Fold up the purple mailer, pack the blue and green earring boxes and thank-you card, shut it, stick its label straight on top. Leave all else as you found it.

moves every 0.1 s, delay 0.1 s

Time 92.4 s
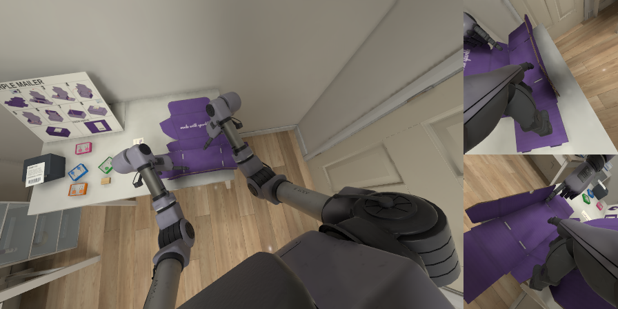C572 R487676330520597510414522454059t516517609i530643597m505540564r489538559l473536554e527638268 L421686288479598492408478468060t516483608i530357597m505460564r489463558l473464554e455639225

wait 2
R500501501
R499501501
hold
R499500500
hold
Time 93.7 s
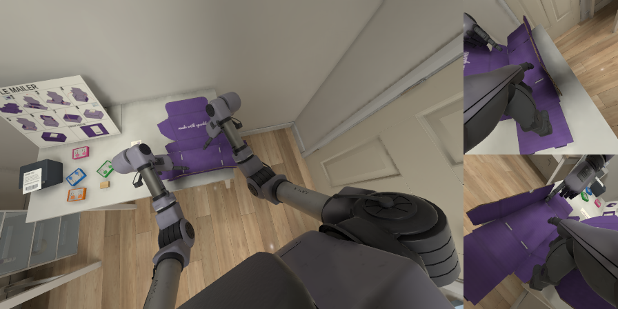C572 R482676332519598511414522454060t516517609i530643597m505540564r489538559l473536554e522638271 L416687291479598493408478469060t516483608i530357597m505460564r489463558l473464554e450639227

B499557431
B499558430
B499555434
B499549440
B499538453
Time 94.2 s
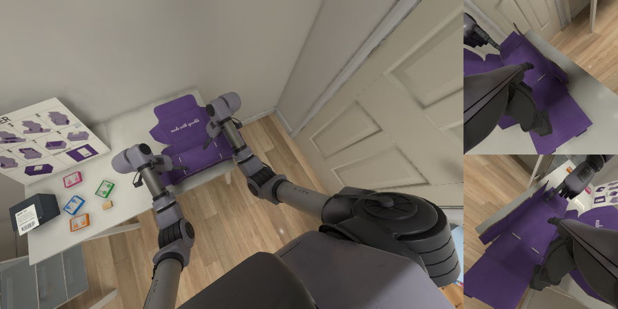C571 R486677332519598511414522454059t516517609i530643597m505540564r489538559l473536554e527638272 L420687290479597492408478468060t516483608i530357597m505460564r489463558l473464554e456639227

B499525469
B499510487
hold
hold
hold
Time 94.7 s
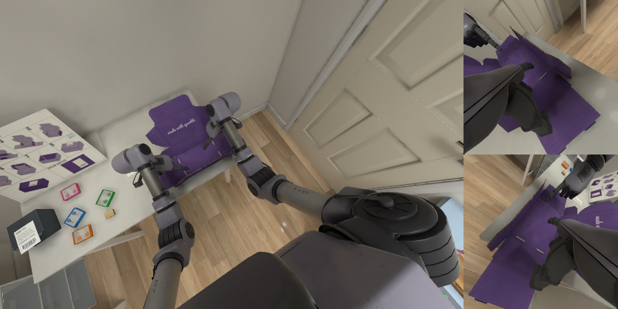C572 R488679332519598511414522453060t516517609i530643597m505540564r489538559l473536554e529641270 L423689290479598492408478467060t516483608i530357597m505460564r489463558l473464554e457642226

R499500500
hold
hold
L490500502500498500500
L478500504500495500500
L463499504500493500500
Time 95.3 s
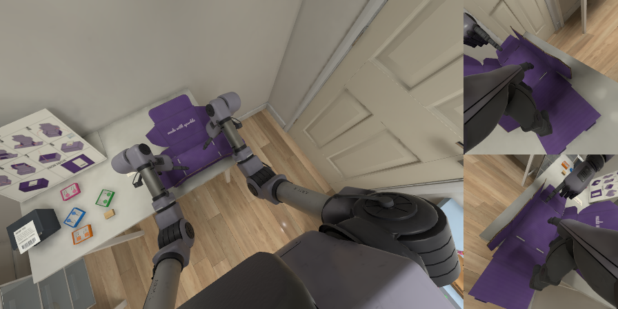C572 R488679332519598511414522453059t516517609i530643597m505540564r489538559l473536554e529640270 L422689290479598492408478467060t516483608i530357597m505460564r489463558l473464554e456641226

L454497504501492500500
L447496503501491499500
L445496503501491499500
L446499507500490500500
L451503512501490500500
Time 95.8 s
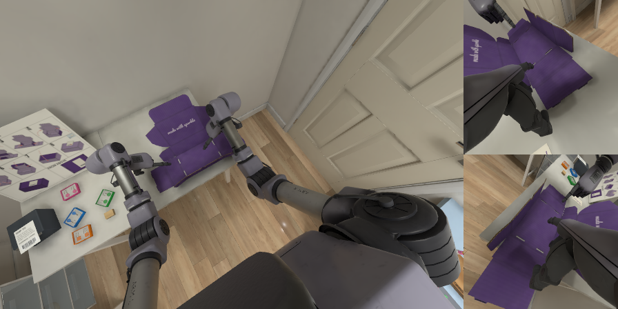C572 R488679332519598511414522453060t516517609i530643597m505540564r489538559l473536554e529640270 L398688292482598489414479454060t516483608i530357597m505460564r489463558l473464554e437633229

L466507518502490501500
L479510520502490502500
L492508514501493502500
L498503506
hold
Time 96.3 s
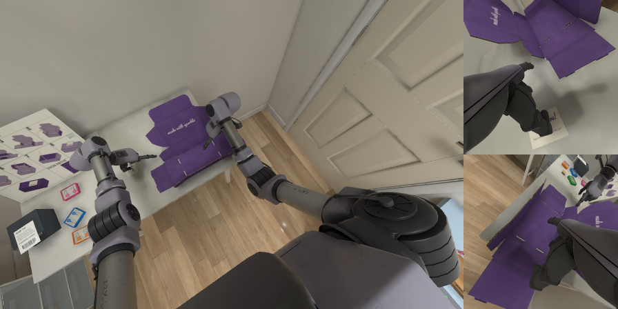C572 R488679332519598511414522453059t516517609i530643597m505540564r489538559l473536554e529641270 L382691299483598488423479439060t516483608i530357597m505460564r489463558l473464554e424614240

hold
hold
hold
hold
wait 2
R502509500 L500505500501500501500
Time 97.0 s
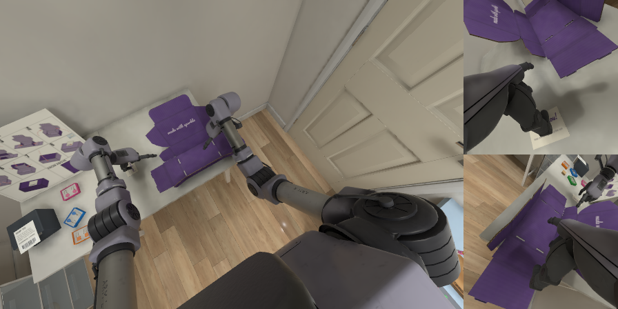C572 R488679332519598511414522453060t516517609i530643597m505540564r489538559l473536554e529640270 L382691299482598488424479439060t516483608i530357597m505460564r489463558l473464554e424615240

R503520500 L500509500502499501500
R504530500 L500508499
R504535501
R504533501
R504528501
